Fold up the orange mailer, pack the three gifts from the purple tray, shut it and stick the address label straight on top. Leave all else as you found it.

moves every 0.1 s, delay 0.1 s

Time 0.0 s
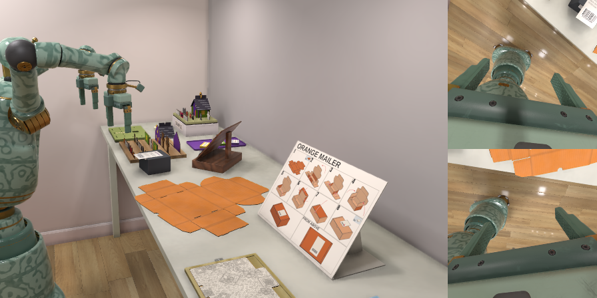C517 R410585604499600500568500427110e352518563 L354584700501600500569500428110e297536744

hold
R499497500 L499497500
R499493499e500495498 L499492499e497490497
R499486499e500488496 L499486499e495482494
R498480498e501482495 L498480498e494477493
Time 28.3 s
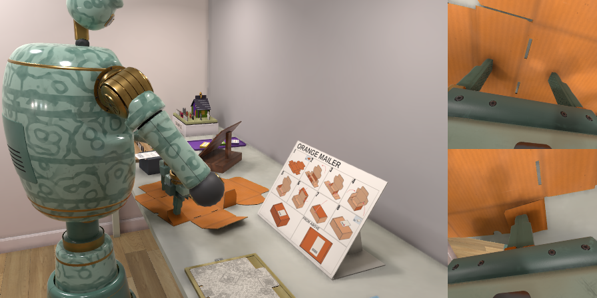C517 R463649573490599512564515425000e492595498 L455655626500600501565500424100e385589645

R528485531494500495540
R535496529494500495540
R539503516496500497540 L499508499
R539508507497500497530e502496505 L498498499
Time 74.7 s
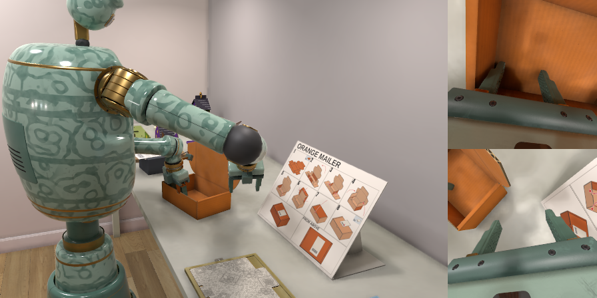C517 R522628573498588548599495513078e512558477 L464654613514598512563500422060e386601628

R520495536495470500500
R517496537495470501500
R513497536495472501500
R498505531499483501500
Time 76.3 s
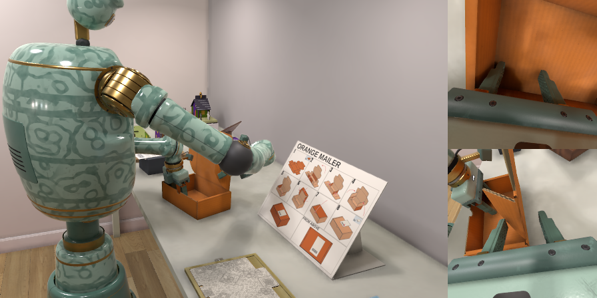C517 R505626602449559562577500563040e510575502 L464654613513598511563500422060e386601628

R494501503500500500473
hold
hold
hold
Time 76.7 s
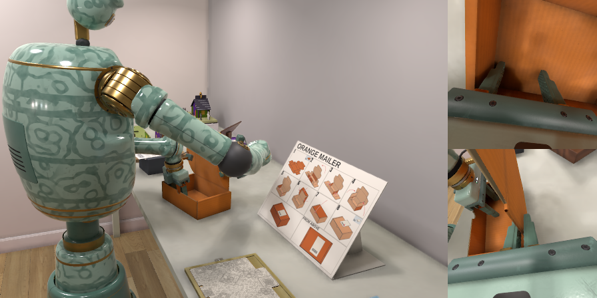C517 R502626603448559562577500564007e509575502 L464654613513598511563500422060e386601628

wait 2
R500500502499502500540
R501500499499502500540
R505501495500502500540
R513501487500501500540
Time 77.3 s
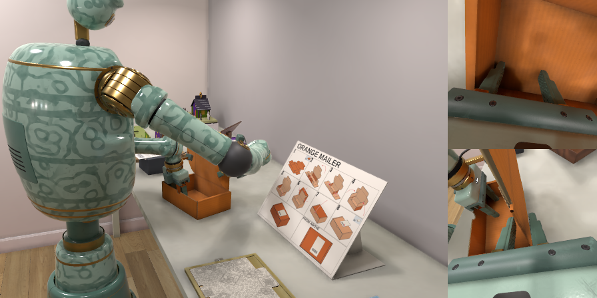C517 R502626603448559562577500564040e509575502 L464654613514598511563500422060e386601628

R520501479499500499536
R523501474494500495500
R520499473488502492475
R504495470486512494500
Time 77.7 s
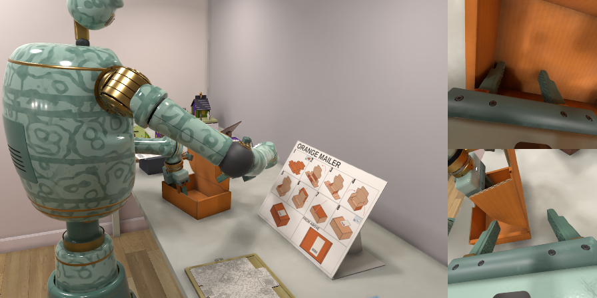C517 R509626594451562561577499563085e510573496 L464654613514598511563500422060e386601628

R486493467486523498500 L499505500
R474492466486528501500 L498486499
R468494472487528502500 L497465498e501496507
R463499484487528502500 L497451498
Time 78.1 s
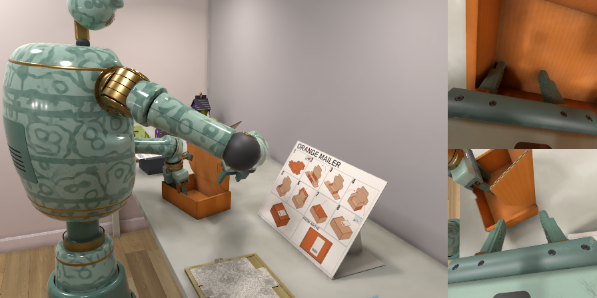C517 R505623581470577557592507539060e512562480 L463653613513599511563500422060e386601628

R461504497488527502500 L495450499500501500518
R464509512488527502500 L491465514500510498500
R469514523488529502500 L486483533500522496500
R474520530487530502500e496529560 L483493544500528495500
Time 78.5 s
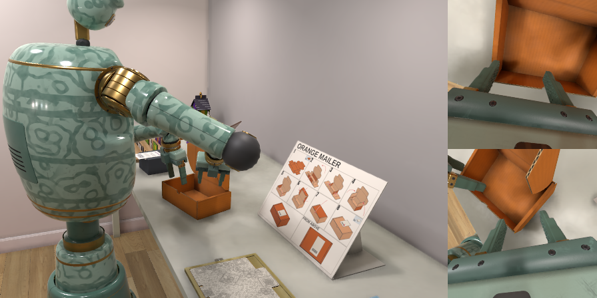C517 R490625578490586550599513498060e512564482 L461634614515598510558499419078e386598633

R479525529487529501500 L483495545500529495500
R486532521487530501500 L483495543500530495500
R493539511487530502500 L484494541500530495500
R497543503487529502500 L485494540500530495500e472486515
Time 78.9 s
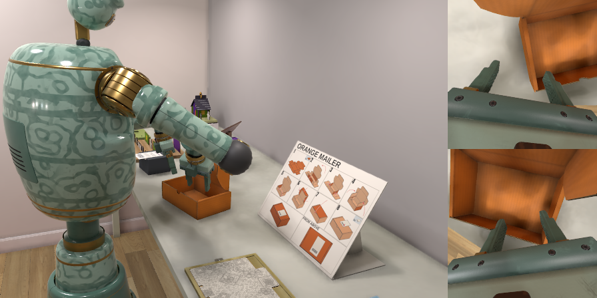C517 R481635590507594533588510454060e508576507 L454631633525597501519496402078e370592646

R499543500487528501500 L488494539500530495500e479488512
R500533499491519501500 L501494537499530495500e497489510
R500520499497508500500 L518493536500530495500
R500513499 L535492532500530494500
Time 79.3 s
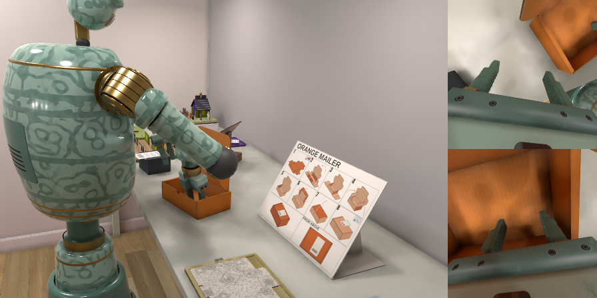C517 R480653591513598511564500424060e500584519 L451629650529595487475495403078e363586652

R500511499500500500500 L545493526500530494500
R500507500 L549494521501530495500
L549494519501529495500
L534496512501520496500
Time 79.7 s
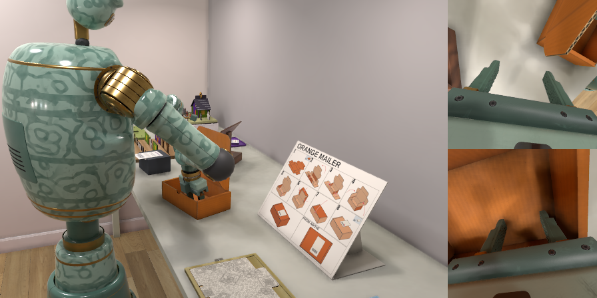C517 R480655591514598511563499422060e499586520 L468625662528592473435497424078e385580653

R500507500 L514498504
L502500501501502500500
hold
hold
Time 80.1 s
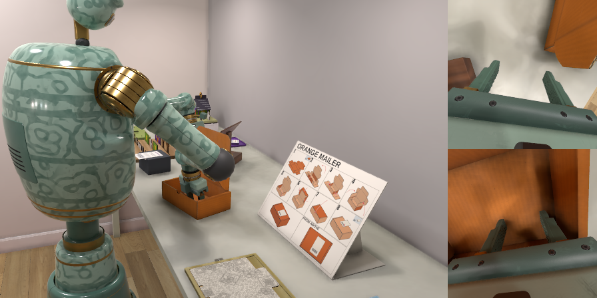C517 R480656591514598510563499422060e499586520 L477624665526591468422500437078e397575651

L511508486499499499500
L516514473497499497500
L503513469494500495500
L485507470491500492500
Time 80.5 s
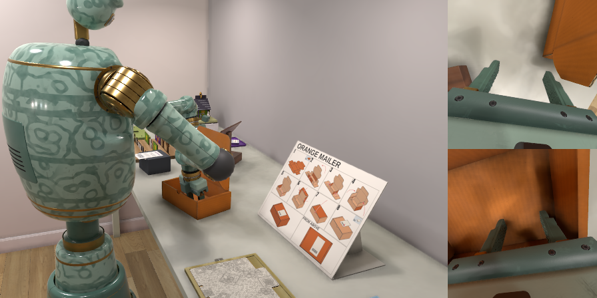C517 R480656591514598510563499422060e499586520 L480627659528590466423500437078e399577648

L484502471488500489500
L494499471486500488500
L506494471486500489500
L512491472486500489500
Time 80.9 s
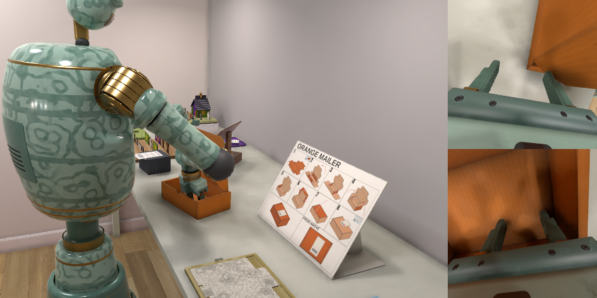C517 R480656591514598510563499423060e499586520 L475629647540579453423501436078e386587646

L517489478486500489500
L519491484487500490477
L514495484492500494500
L505500481497500498460
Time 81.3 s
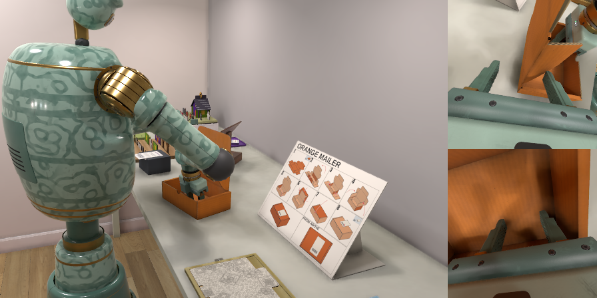C517 R480655591514598511563499422060e499586520 L481625637550561439423500437073e387591642

L501501486499499500470
L502501493500499500467
hold
hold
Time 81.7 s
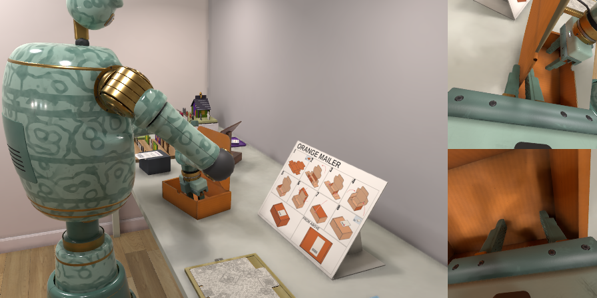C517 R480656591514598511563499422060e499586520 L482625631551559438423500437008e386593639

hold
hold
hold
L502501500500498500540
L501501502500498500540
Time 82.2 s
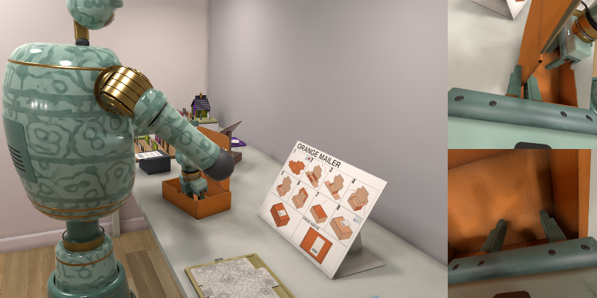C517 R480656591514598510563499422060e499586520 L482625631550559437422500438007e387593639

L497501506500498500540
L489500515500498500538
L481500523501499501500
L478500527505500505500
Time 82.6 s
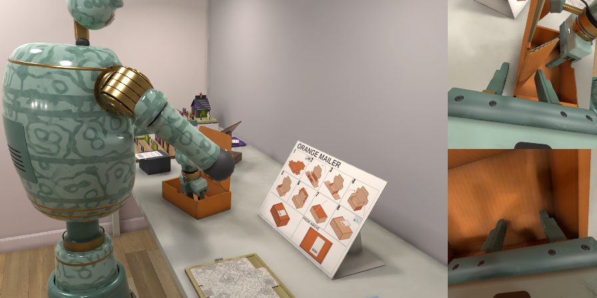C517 R480656591514598511563499422060e499586520 L480625634551559438423501437047e385593640

L479497526512499509500
L487478520520496504500e480494513
L496458512525493496500
L500448508527492491500
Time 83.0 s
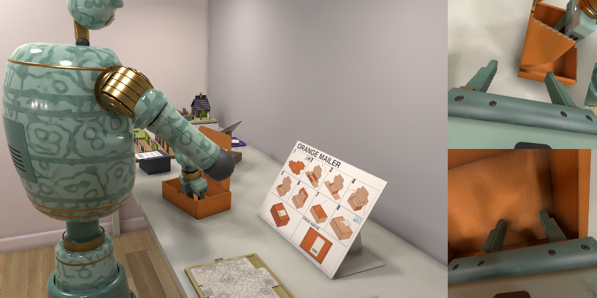C517 R480656591514598510563499422060e499586520 L472621645549572451424507435085e378590647

L500446506528492490500
L502449502528492491500e495493507
L506451497528492491500e506496502
L515465483528493491500e519505492
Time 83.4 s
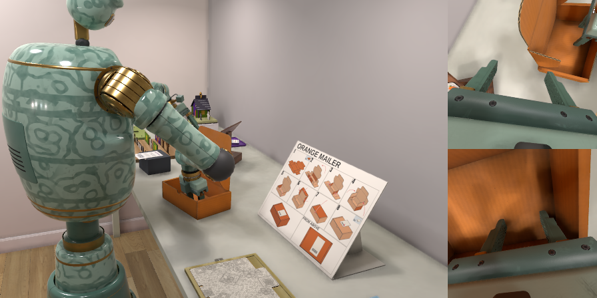C517 R480656591514598511563499422060e499586520 L472598647564577490436544437085e371587651

L523479469529492491500e531514480
L527490462528492490500e535520470
L525494462526492491500
L515496476516495494500
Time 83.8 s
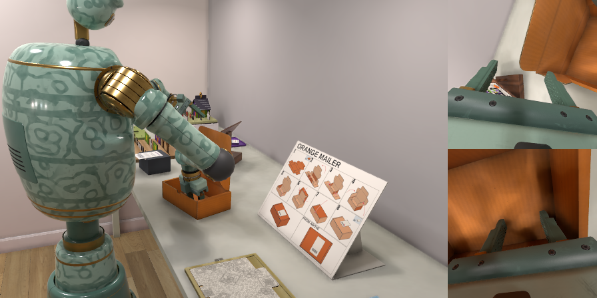C517 R480656591514598510563499422060e499586520 L480588635573562527452576456085e382591643

L506498491
hold
L500501502500500500500
hold
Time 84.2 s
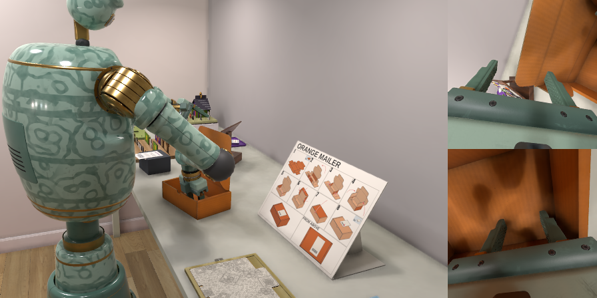C517 R480656591514598510563499422060e499586520 L483587629575554539458584465085e387594637

L502502502501500499487
L509513508505500494500
L514523513509500489483
L509521509512501487500
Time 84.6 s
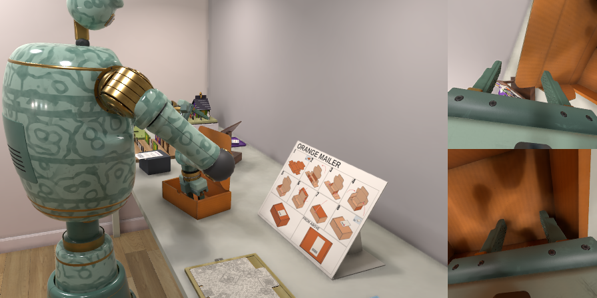C517 R480656591514598511563499422060e499586520 L485589630577549541462587468072e386594639

L501514502512501486500
L497508498512500485500
L496506497512500486500
L494510495511500487500
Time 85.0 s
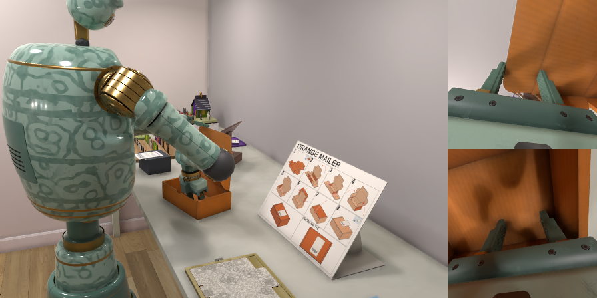C517 R480656591514598511563499422060e499586520 L487594632585523547482597485057e378596640

L491516493510500488500
L487527489506500494500
L486539488501500500500e486508491
L491538492498500503500
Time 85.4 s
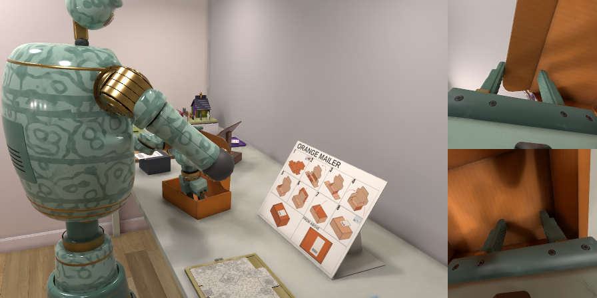C517 R480656591514598511563499422060e499586520 L482598628587499549501600500057e371599637

L495532496496500506500
L497524497492500510500
L498515499490500511500
L499508499492500510500
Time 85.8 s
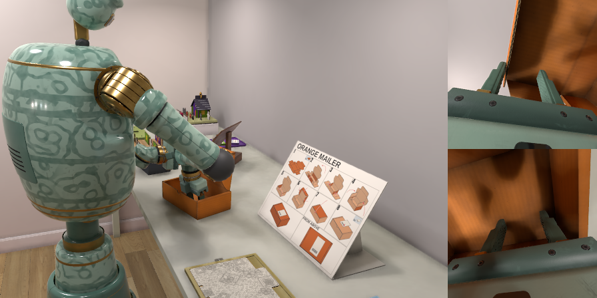C517 R480656591514598511563499422060e499586520 L479611625587508548494600495056e368601634

L499501499494500507500
L496485496494500507500
L491469492493500509500e503499502
L484466486492500509500e503502497
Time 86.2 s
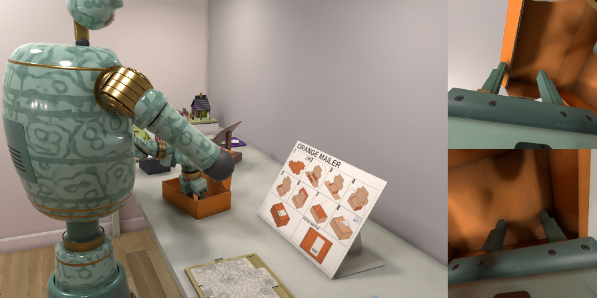C517 R480656591514598511563499422060e499586520 L477609624585523547482597485056e367601634

L480471483493500508500
L485483488496500506500
hold
L500499501
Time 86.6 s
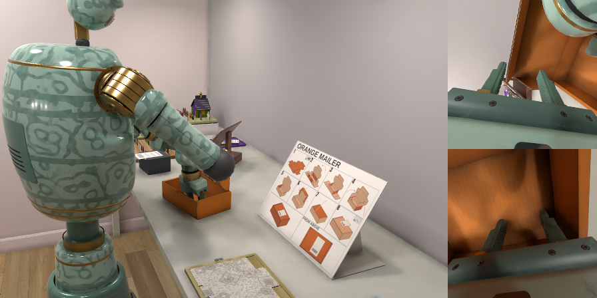C517 R480656591514598511563499422060e499586520 L470598618582536544471593477056e368603631

hold
R500504499 L499499503498500500500
R499486499 L492496515491498503500
R498464498 L484493528483497506500
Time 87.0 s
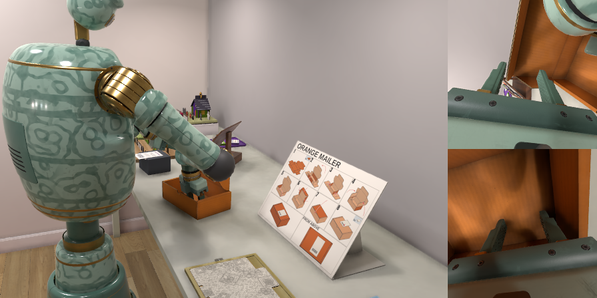C517 R480656591514598511563499422060e499586520 L470598618582537544471592476056e368603631

R497447497 L479491534479496507500e486490516
R496448493500498501530 L478491535479496507500
R505467478500489502500 L479491534480496508500
R516485462500479503500 L478493534479496509506
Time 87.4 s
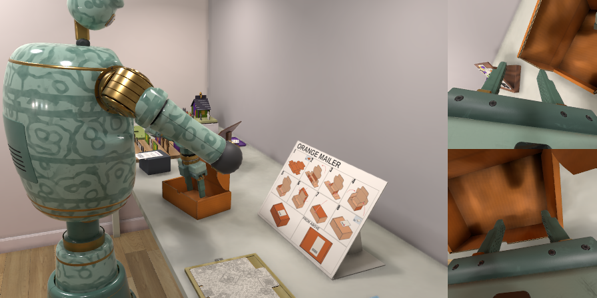C517 R479637590513598511564500423081e505579519 L462594632575556535464579450056e363599638

R520494453500474504500 L473498533479495510500
R520496452500472504500 L467503534479494512500
R519496453500473504500 L463506535480493513500
R519497454500474504500 L463507535480493513500
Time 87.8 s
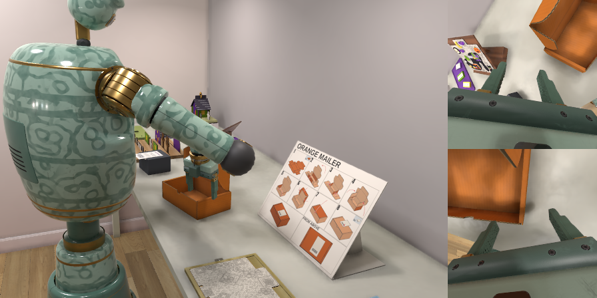C517 R486633571503599515586505450090e511572496 L451593648563575519459554426056e355590648

R520497453500473505500 L464507534480493513500
R519497456500475504500 L464506534480493513500e479471516
R512498473500484502500 L463505535480493513500e483473513
R503500491 L466505532481494512500e488476511
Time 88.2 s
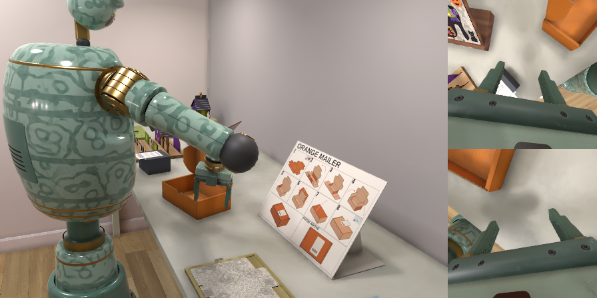C517 R494631552491598515598512486090e510561474 L435595663546589501460521411062e344577657

R500500499 L479503521488496508500
R500500500
hold
L500500498500500500500
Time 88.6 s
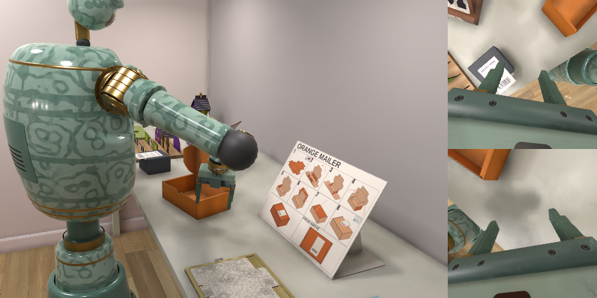C517 R495631549489598514599512491090e510560471 L426597673535593487465500406062e341570660

hold
hold
hold
hold
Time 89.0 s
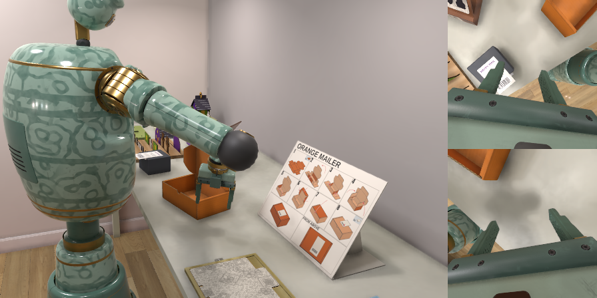C517 R495631549489598514599512491090e510560472 L426597673535593487465500406062e341570660

L499499499
L499500499
hold
hold
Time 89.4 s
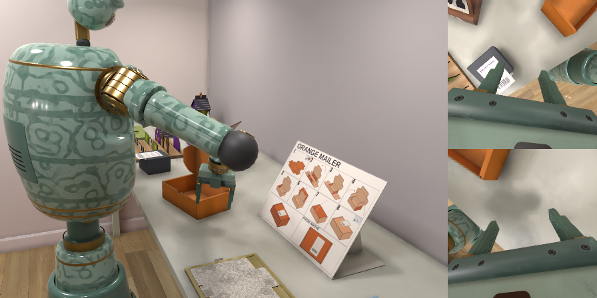C517 R495631549489598514599512491090e510560472 L426597672535593487465500406062e341570660

hold
hold
B499502497
B498506494
B497509491
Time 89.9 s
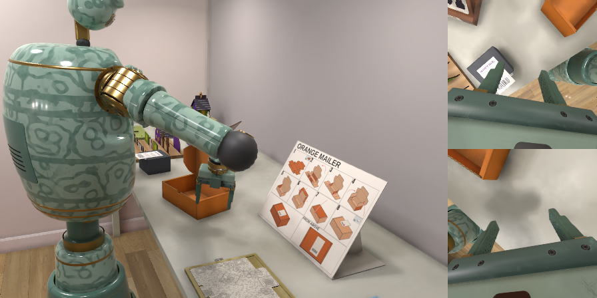C517 R494632549489598514599512490090e509560471 L426597672535593487464500407062e341570660

B496511489
B495513486
B494516483
B493519479
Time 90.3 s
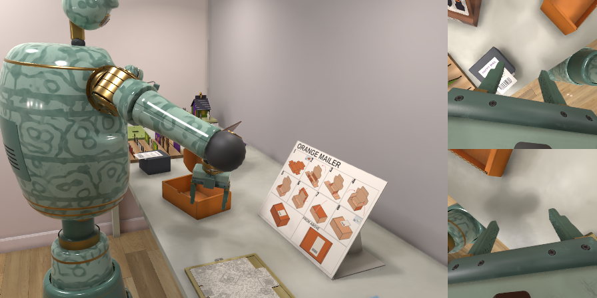C517 R490631548490598514598512486090e502560470 L426597674534593485461500408062e341570664

B493522476
B492525474
B491527472
B490529469
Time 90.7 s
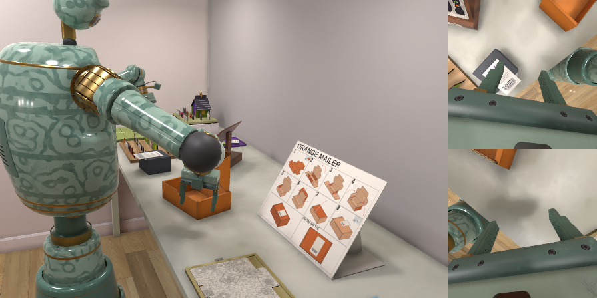C517 R481632546491598515597512479090e489560468 L427597676533593483454500411062e341570673

B489531467
B489534465
B488536463
B488538460
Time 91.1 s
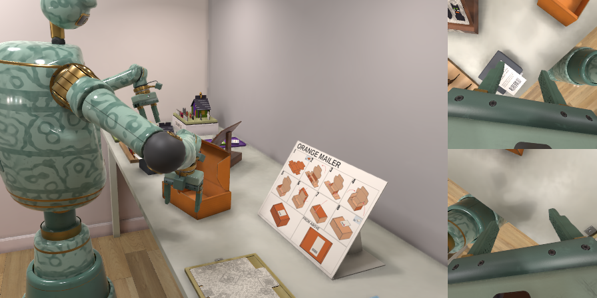C517 R469631545492598516594512470090e469560466 L428597680531593480445500416062e342570684

B487540458
B487542456
B486543455
B485545453
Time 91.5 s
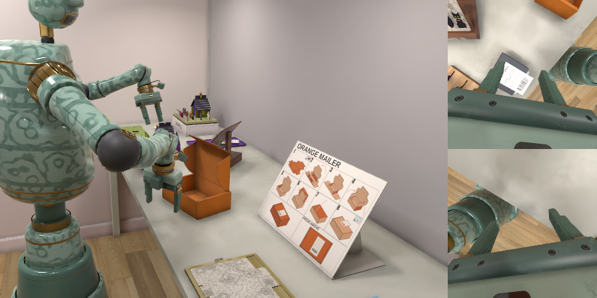C517 R453631545495598517590512458090e444560467 L430597684528593476435500424062e345570699

B485546452
B485547450
B485547450
B485550448
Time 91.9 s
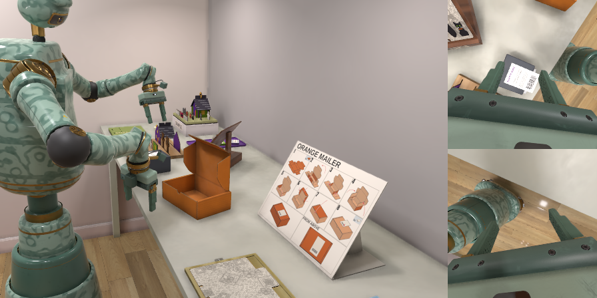C517 R435631548497598517583512445090e415560471 L433597689525593472424500434062e351570716

B485550449
B484550447
B484550448
L500499499 B484551446
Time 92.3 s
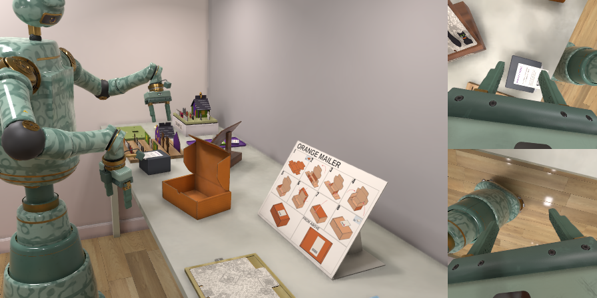C517 R417631554500598517573512433090e385560481 L437597693520593468415500447062e360570733

B484552446
B484551446
B484550447
B484550447
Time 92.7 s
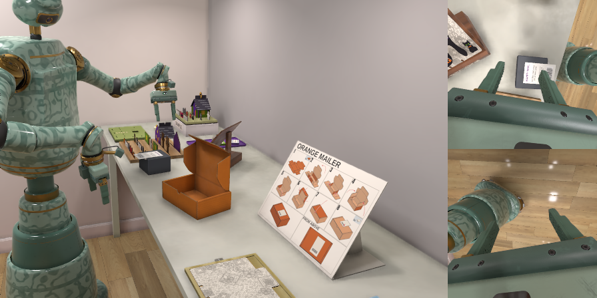C517 R399631562503598517561512422090e356560496 L441597697514593465408500462062e372570748

B484550448
B484549449
B485548450
B485546452
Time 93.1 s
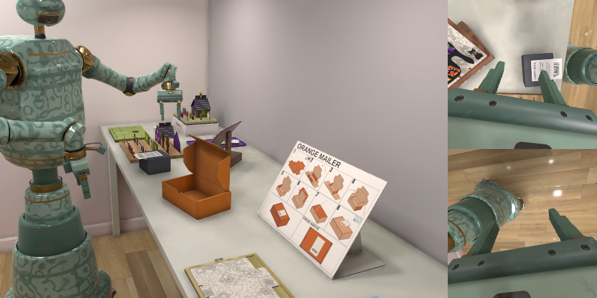C517 R383631574505598517548512413090e330560515 L446597700509593463403500477062e386570761

B486545453
B486544454
B486543455
B486541456
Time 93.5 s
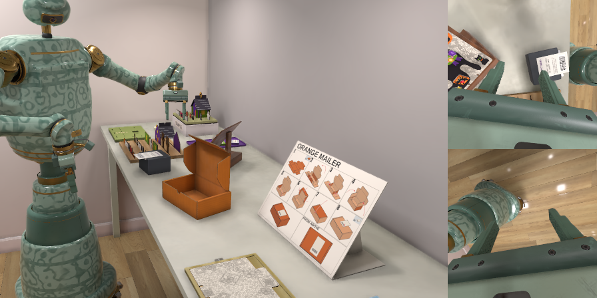C517 R371631586508598516535512407090e310560536 L451597702503593463400500491062e401570771

B487540458
B488538460
B489535463
B489533465
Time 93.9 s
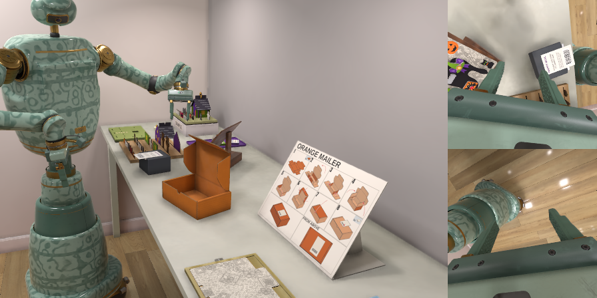C517 R361631598510598515523512404090e294560556 L455597703499593462400500503062e414570778

B489532467
B490529469
B491527472
B492525474
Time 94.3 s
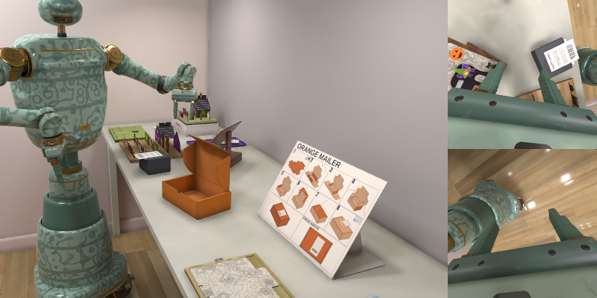C517 R355631608511598514514512402090e284560573 L459597703495593463401500513062e426570783

B493521478
B493519480
B494516483
B495514485
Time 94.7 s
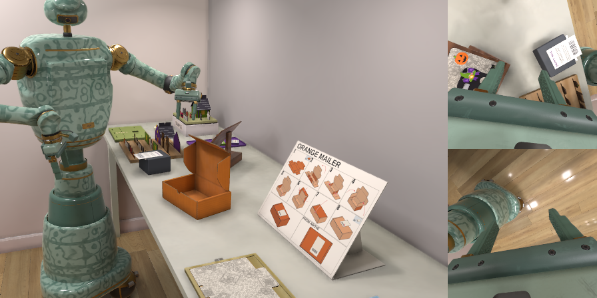C517 R351631615512598513507512401090e278560586 L461597704493593463402500519062e434570785

B496511488
B497508492
B498505495
hold
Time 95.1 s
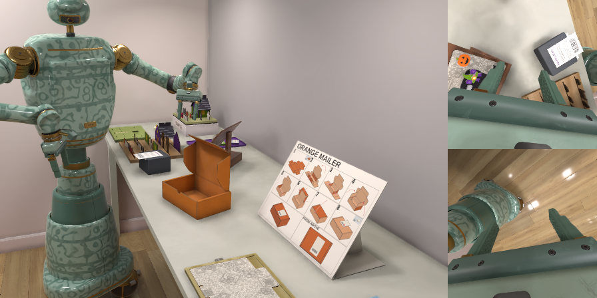C517 R350631619512598512504512401090e275560593 L463597704492593463403500522062e438570786

hold
hold
L505506520
L509513542499500500500
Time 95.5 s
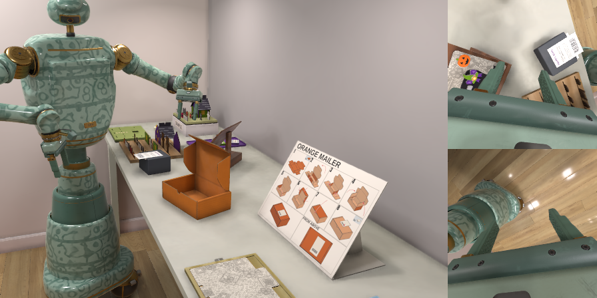C517 R350632619512598513504512401090e275560594 L463597704491593463403500523062e439570786

L511515551498501500500e477494539
L511515550498501501500e477496533
L511516548e477497528
L512515548499500500500e477501522
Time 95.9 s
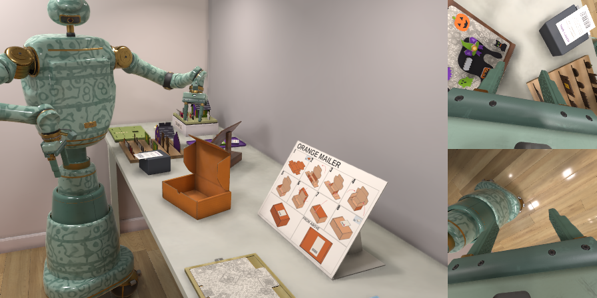C517 R350631619512598513504512401090e275560594 L468604725490592461403500523062e431568801

L512515550499500500500e477506517
L511516549499501500500
L511517549499501500500
L511518549
